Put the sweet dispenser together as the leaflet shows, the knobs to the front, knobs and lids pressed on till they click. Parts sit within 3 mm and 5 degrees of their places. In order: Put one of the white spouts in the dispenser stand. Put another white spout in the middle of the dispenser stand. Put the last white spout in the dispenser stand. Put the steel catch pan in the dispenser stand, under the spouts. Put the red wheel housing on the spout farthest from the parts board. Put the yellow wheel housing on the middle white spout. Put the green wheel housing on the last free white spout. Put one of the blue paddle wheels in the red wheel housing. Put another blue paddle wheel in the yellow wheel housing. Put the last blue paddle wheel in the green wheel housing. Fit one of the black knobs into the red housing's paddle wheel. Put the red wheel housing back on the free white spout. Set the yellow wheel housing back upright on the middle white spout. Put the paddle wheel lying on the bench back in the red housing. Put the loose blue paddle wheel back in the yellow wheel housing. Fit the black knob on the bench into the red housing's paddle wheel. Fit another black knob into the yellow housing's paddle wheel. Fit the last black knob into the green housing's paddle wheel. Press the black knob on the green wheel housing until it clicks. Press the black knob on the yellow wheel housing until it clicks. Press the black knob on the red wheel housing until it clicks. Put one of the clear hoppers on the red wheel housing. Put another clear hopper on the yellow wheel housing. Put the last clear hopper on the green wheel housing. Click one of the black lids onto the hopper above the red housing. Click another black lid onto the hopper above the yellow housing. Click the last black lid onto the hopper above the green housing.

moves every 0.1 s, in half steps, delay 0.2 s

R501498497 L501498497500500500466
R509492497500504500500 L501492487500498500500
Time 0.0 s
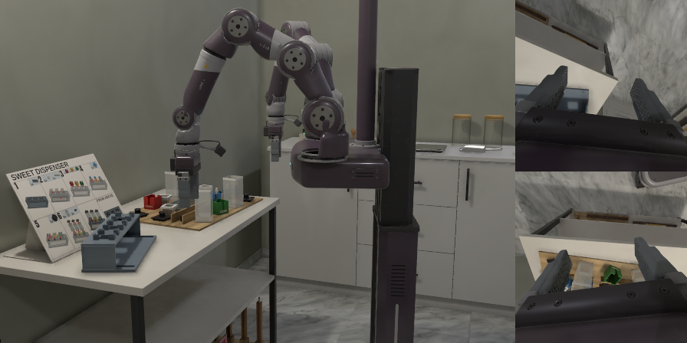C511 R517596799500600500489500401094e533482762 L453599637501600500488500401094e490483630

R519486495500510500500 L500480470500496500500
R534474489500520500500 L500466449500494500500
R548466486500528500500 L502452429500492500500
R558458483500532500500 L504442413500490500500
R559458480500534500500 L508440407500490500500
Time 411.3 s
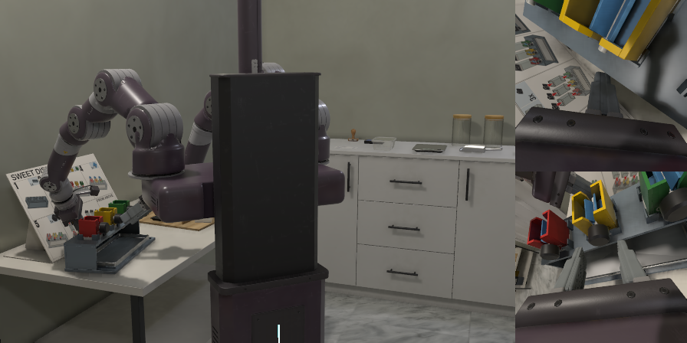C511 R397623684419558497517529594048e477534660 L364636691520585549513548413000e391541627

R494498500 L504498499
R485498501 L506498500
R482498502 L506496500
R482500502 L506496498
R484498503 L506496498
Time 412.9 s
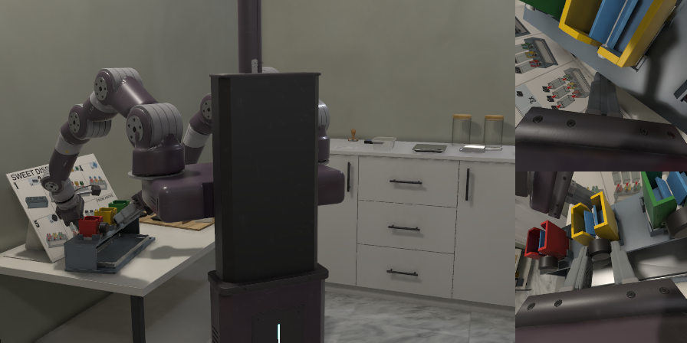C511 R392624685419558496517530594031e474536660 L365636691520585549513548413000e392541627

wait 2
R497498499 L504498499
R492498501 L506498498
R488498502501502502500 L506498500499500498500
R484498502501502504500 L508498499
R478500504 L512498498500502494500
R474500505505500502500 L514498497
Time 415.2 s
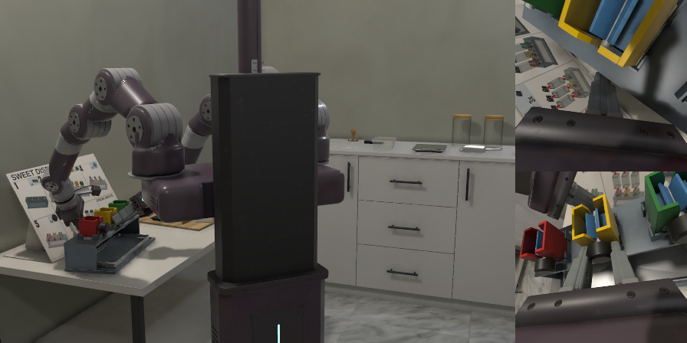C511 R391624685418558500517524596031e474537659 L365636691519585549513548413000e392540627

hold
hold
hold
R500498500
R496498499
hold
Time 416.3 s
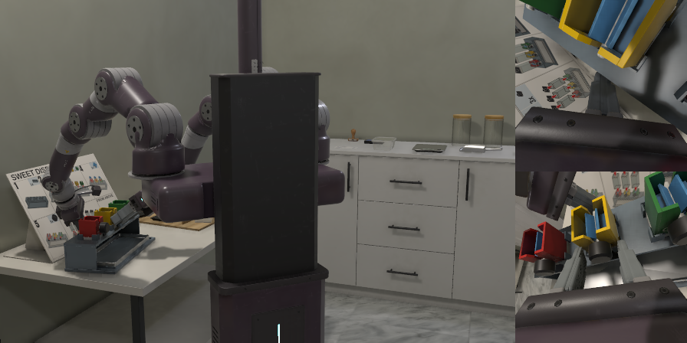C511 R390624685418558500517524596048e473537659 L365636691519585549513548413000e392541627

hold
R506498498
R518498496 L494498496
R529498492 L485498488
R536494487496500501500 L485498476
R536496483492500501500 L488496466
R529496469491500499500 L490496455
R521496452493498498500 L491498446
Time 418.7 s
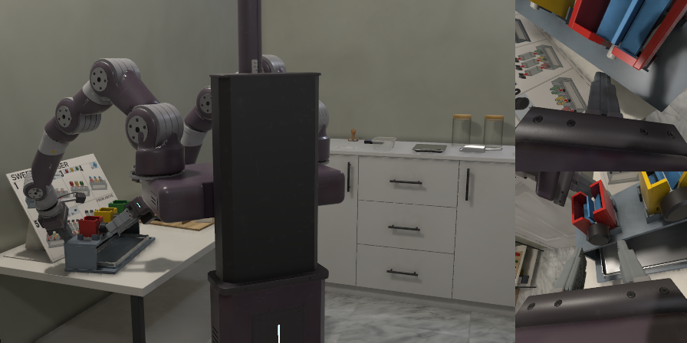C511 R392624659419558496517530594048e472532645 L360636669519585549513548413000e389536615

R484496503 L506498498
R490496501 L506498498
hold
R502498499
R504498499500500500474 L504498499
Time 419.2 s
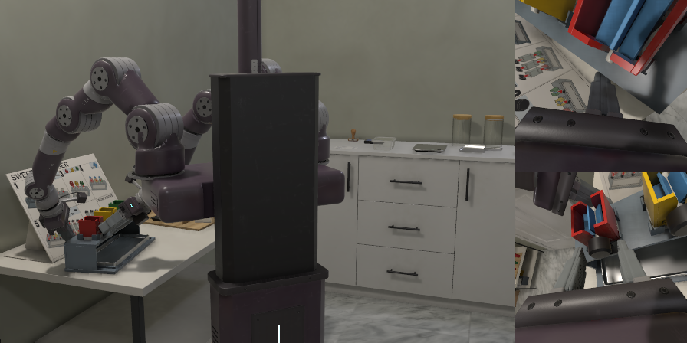C511 R387624660419558496517530594048e470533645 L361636669519585549513548413000e389535615

R502498499
R502498499
hold
hold
hold
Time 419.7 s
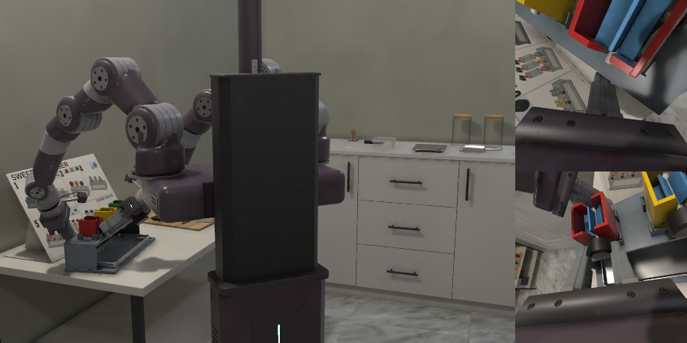C511 R387624660419558496517530594031e470533645 L361636669519585549513548413000e389535615

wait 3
R497498499501500502500 L504496499
R494500500 L506496498499500498500
R488500502 L506498498
R482500502501502502500 L508498499501502496500
R478500504503502503500 L512500498
R472502504 L514500497500502494500
R470502504507500502500 L516500497
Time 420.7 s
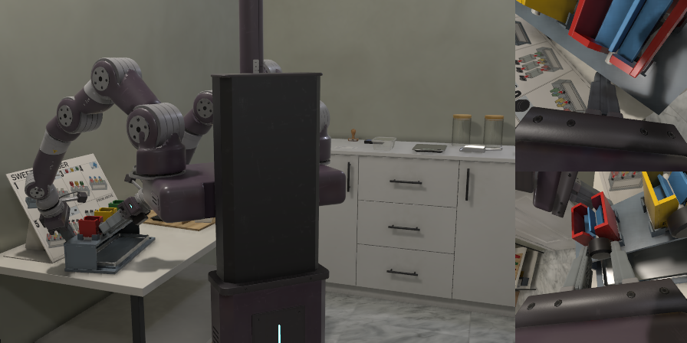C511 R387624660418557497517530594031e470534645 L361636669520585550513548413000e389536615

R470502504510502503500 L516500497497502492500
R476500504510502503500
R478498504507500502500
hold
hold
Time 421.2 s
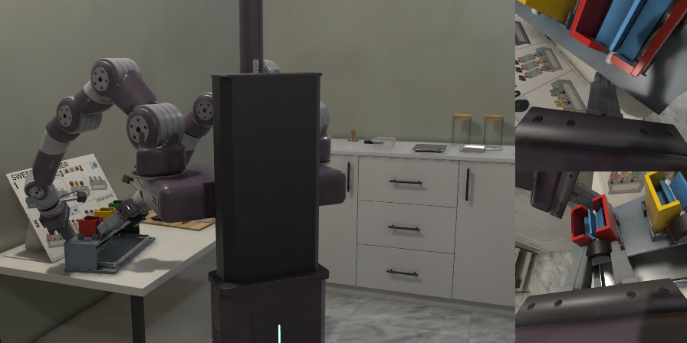C511 R385624660418558500517524596031e470535644 L361636669520585549514547413000e389536615

R486498503 L512498498501502496500
R492500501501500502500 L508498497502502499500
R498498501 L504498499500500500500
R504498499500500500500
R508498497 L502498499500500500500
R510498499
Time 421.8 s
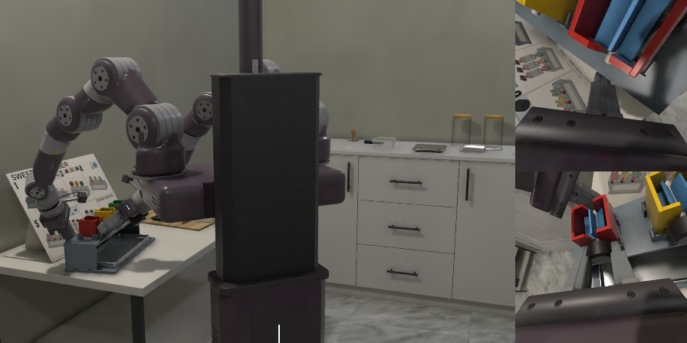C511 R385624660418558500517524596031e470535644 L361636669519585549514548413000e389535615

R512498498
hold
R506498498
L502498499
hold
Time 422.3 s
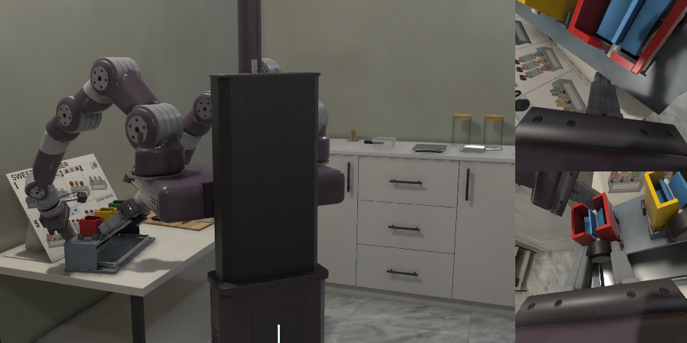C511 R386624660418558500517524596031e471534644 L361636669519585550514548413000e389535615

hold
R500498500
R496498499
R496498499
R498498501500500500517
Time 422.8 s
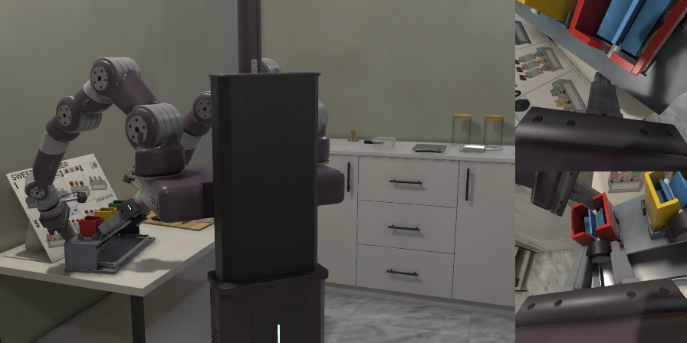C511 R386624660418558500517524596031e470535644 L361636669519585550513548413000e389535615

hold
hold
hold
L501496497
L497490497
R504498499 L491484499
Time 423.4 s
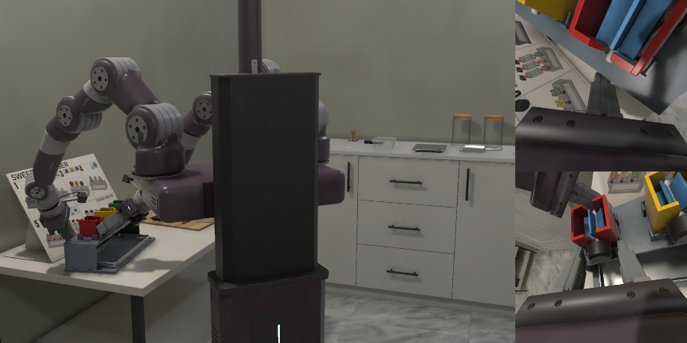C511 R386624660418558500517524596048e470535644 L361636669519585550514548413000e389535614

R518498496 L491472499
R533496492 L495460498
R543490491 L498442494
R549484493 L498428494
R548478517499506498500 L497420492
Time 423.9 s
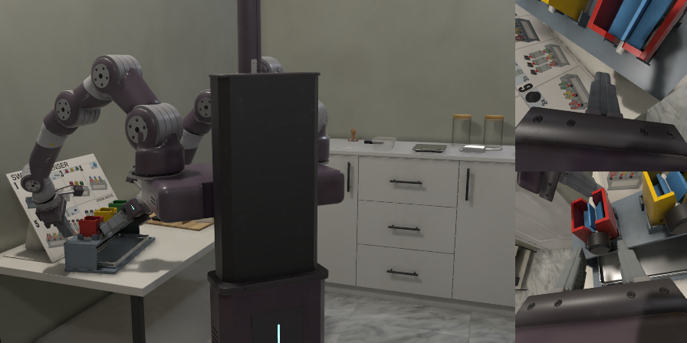C511 R391624659418558500517524596048e473532643 L359628668519585550514548413000e389529613

R548476547501512496500 L498420488498500501540
R550478576499518492500 L497422467494506502540
R552480594500524489500 L498426446487512507540
R559478600500526489500 L496436436483518512539
R564476598500528489500 L496446436478524516500
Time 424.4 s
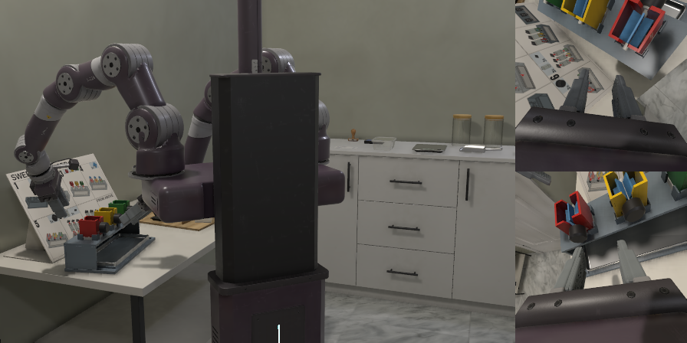C511 R404619673422562510530523593048e480524648 L357608662518587546509545411046e393512608

R570476596500528487500 L495456438476526517500
R574478590500528487500 L496462442476526517500
R580478588500528487500 L495464443476528515500
R586476582498528488500 L495464444474528516500
R591474576498528488500 L495462443476528517500
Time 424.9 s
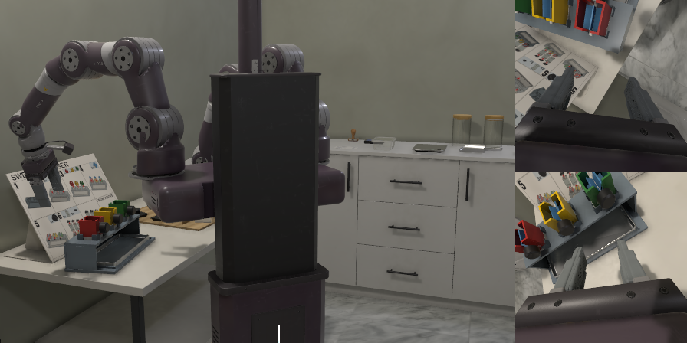C511 R422613697433569527553519583048e489515656 L356596646512596525483527405075e398500604

R595474572498528488500 L496462440476528517500
R599474565498528488500 L495460432477528514500
R602474560496528489500 L494462428479528514500
R605474552496528489500 L494474436484520510500
R608474547496528489500 L495488451491510505500
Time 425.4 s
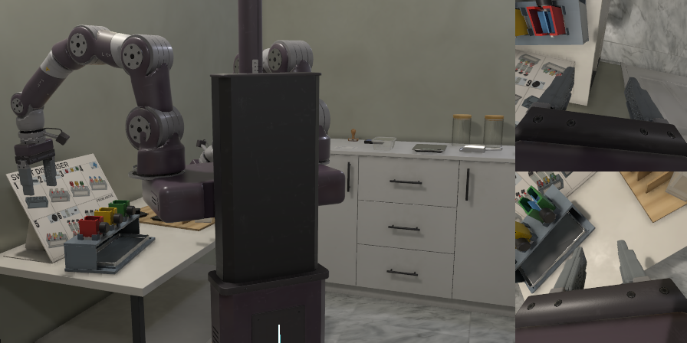C511 R447607715448576539573515567048e499506660 L353587630502600505457505410075e405492600

R611472539496530489500 L498494471494504502500
R613474532493530487500 L500498487
R616472527493530487500
R615474519494528489500 L502498499
R616474510494528489500
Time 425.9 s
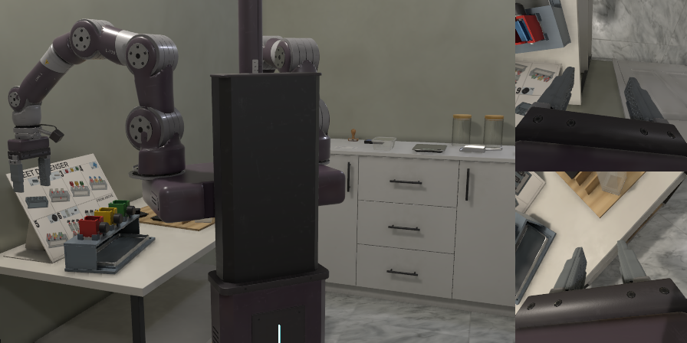C511 R475600725467582546588510546048e510496662 L352586623500600500453500412075e406491598

R620472502492530490500
R619472494492530490500
R617472488492530488500
R616474480490532489500
R615474472490532491500
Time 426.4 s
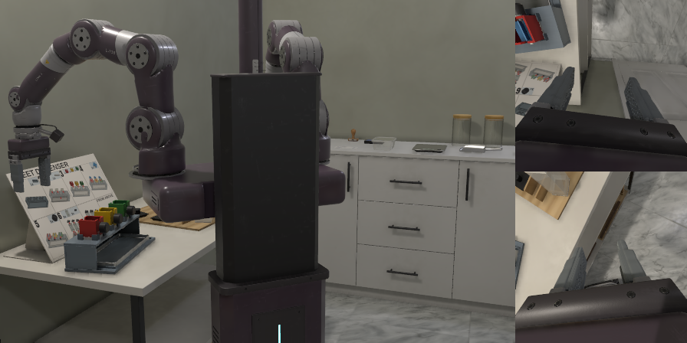C511 R505594725485587546598505521048e521486660 L353585623500600500453500412075e406491598

R613474465490530491500
R612474456490530491500
R605476448488532491500
R602476441488532491500
R598476434488532491500
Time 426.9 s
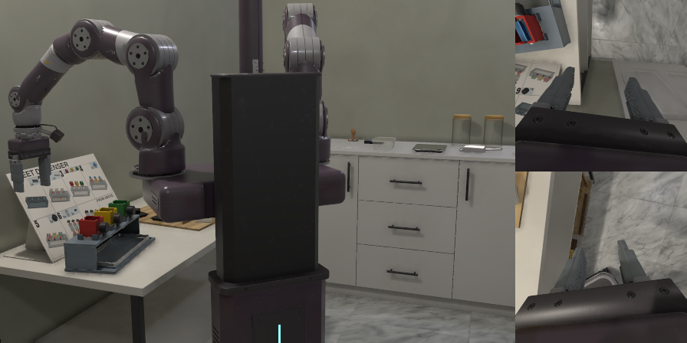C511 R534587715503592540600499494048e531475656 L353585623500600500453500412075e406491598

R593476427487532492500
R585476421487532494500
R574480421487530494500e515484452 Le478464510
R558490435490524495500
R537502453492516496500
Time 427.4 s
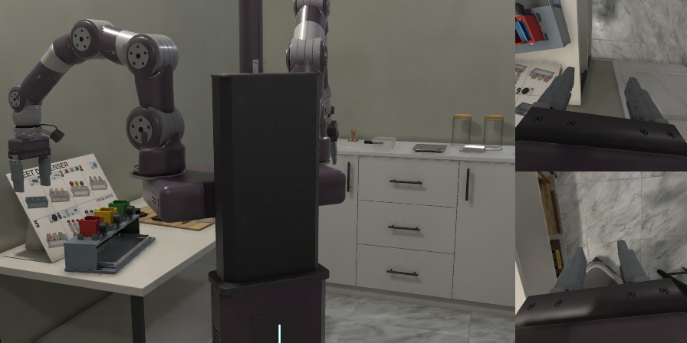C511 R557582696518594528594492467048e537468646 L353585623500600500453500412075e404488599

R519502476495508498500
R508500493497504499500
hold
hold
R501498497
